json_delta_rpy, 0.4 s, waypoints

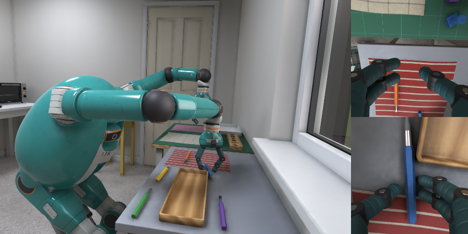R 564 -30 17, 0 -1 -100, -98 -21 0, 25, tips 0 -22 145, 12 20 146, -12 20 146. L 499 277 151, -1 0 -100, 100 0 -1, 25, tips 0 22 145, 12 -21 146, -12 -21 146. Base. Camera 581 -887 335, -18 97 -14, 98 19 5

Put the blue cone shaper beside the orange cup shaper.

{"right": {"position": {"x": 0.5, "y": -0.3, "z": 1.1}, "rotation": {"roll": -0.1, "pitch": 0.1, "yaw": 0.0}, "grip": 0.09, "thumb": {"thumb_x": 0.0, "thumb_y": 7.5, "thumb_z": 0.0}, "index": {"index_x": 0.0, "index_y": -7.6, "index_z": 0.0}, "middle": {"middle_x": 0.0, "middle_y": -7.2, "middle_z": 0.0}}, "left": {"position": {"x": 0.4, "y": 0.2, "z": -0.3}, "thumb": {"thumb_x": 0.0, "thumb_y": 0.5, "thumb_z": 0.7}, "index": {"index_x": 0.0, "index_y": -0.1, "index_z": -0.1}, "middle": {"middle_x": 0.0, "middle_y": -0.1, "middle_z": -0.1}}, "base": {"forward": 0.1, "left": 0.0, "turn_left": 0.0}}
